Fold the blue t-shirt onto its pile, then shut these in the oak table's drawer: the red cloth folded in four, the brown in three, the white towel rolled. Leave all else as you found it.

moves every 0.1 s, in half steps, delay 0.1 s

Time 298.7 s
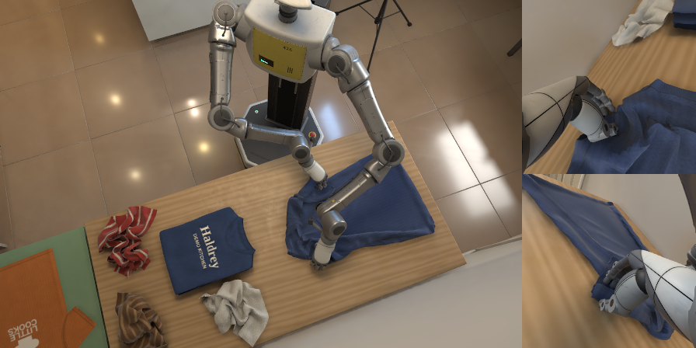C570 R564910388500600499573499432031t515527634i525574635m507574635r489575631e462841431 L559909301500600500529500596024t515469634i525430636m507429635r489429632e623836391

L498496504
Rr500501500
L498496502
Rm500502501
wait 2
R498504502t500502500i500499500m500500501r500499500 L500498504t500499500i500504499m500501500r500503500
R500504500t501505500i500496500m500496500r500495500 Lt501496500i500507499m500504500r500506500
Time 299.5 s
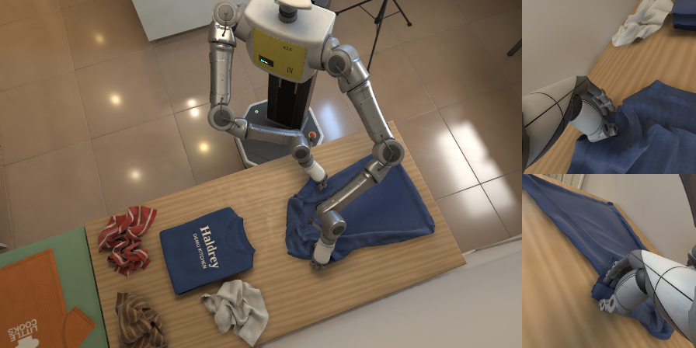C570 R564910388500600499573499432031t515527634i525574635m506574635r489575631e462842431 L559909301500600500529500596024t515469634i525430636m507429635r489429632e623836391

hold
R500504500t501504500i500496500m500496500r500495500 L500498504i500505500m500504500r500506499
Rt501504500i500496500m500497501r500495500 Lt500497500i500504500m500504500r500506499
R498502500i500497500m500497501r500495500 L502496504t500497500i500504500m500504500r500506500
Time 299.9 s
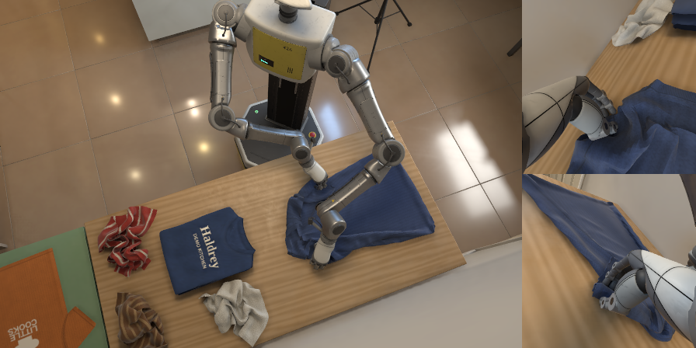C570 R565910387500600499573500432021t515532634i525569635m506569634r489570631e463841431 L559909301500600500529500596014t516466634i525437635m507434635r489436631e623836391

R498502500t501503500i500496500m500497501r500495500 L502496504t500497500i500505500m500505500r500505500
R500502500t501504500i500496500m500496500r500495500 Lt501496500i500505500m500505500r500505500
Rr500495500 L500498504i500505500m500505500r500506500
R498502500t501504500i500496500m500496500r500495500 Lt501496500i500505500m500505500r500505500
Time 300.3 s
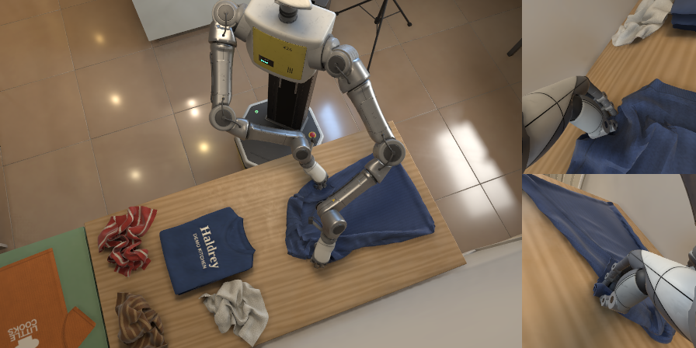C570 R565910387500600499573500432014t516535634i525565635m506565635r489564631e463841431 L559909302500600500529500596006t516463634i525442635m507439635r489442631e623836391

Rt501504500i500496500m500497501r500495500 Lt501496500i500505499m500505500r500505500
R498502502500502500500t501504500i500496500m500497501r500495500 Lt501496500i500505499m500505500
Rt501504500i500496500m500496501r500495500 Lt501495500m500506500
R498502504t501505500i500495500m500496500r500495500 Lt501494500m500506499
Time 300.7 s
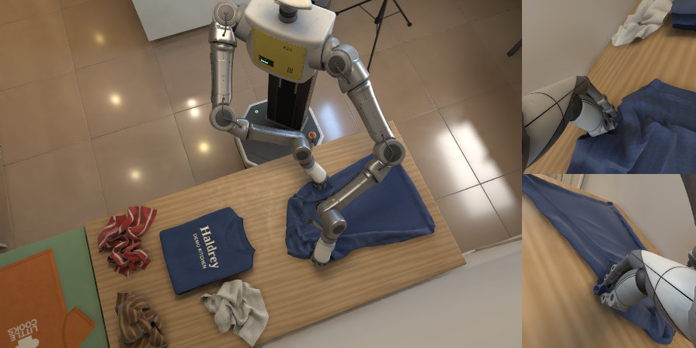C570 R565910386500600499573499432006t516538635i525561635m506560635r489558632e464842431 L559909302500600500529500596000t517461635i526446636m507444636r489448632e624836391

Rt501506500i500495500m500495500r500494500 Lt501493498i498504499m500503498
Rt501504500i499494500m500495500 Lt502483495i497509497m499506497
Rt501503499m500495500 Lt503475490i496513494m499509495
Ri499499499m500494499 Lt503473490i496515494m499510496
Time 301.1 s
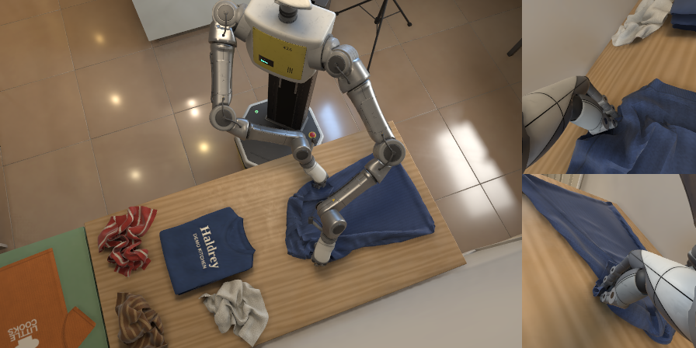C570 R565910387500600499573499431004t516538636i526558636m507558636r489552632e464841431 L559909302500600500529500596000t517461635i525446636m507445636r489448632e624836391

Rt502512497i499494498m500497498 Lt503473490
Rt503521494i498490496m499496497 Lt503473490m499508496
R493490505t504529490i498487494m499494496 L498484502t503473490
R489468509t504530489 L498460500t503473490e505474491
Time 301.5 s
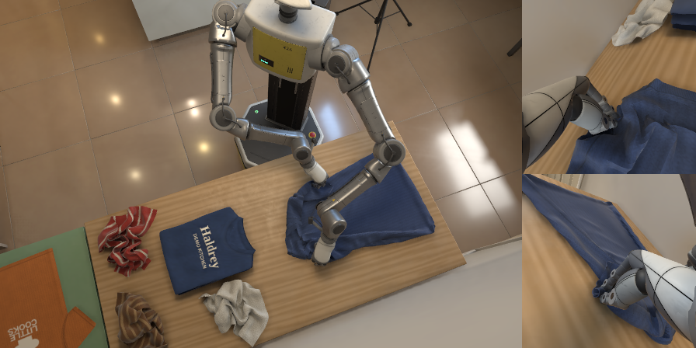C570 R565910387500600499573500431002t516537636i525554636m507556635r489551632e464841431 L559909302500600500529500596000t517461635i524447635m506447636r489448632e624836391

R487450510t504530489i497489495 L500442496t503473490
R486444512t504530489e480462483 L500438496t503474490
R482444520500496500500t504530489 L499438494t503474490
R470446531500490500500t504529489i497488495m500493497 L502440486500498500500t503474490
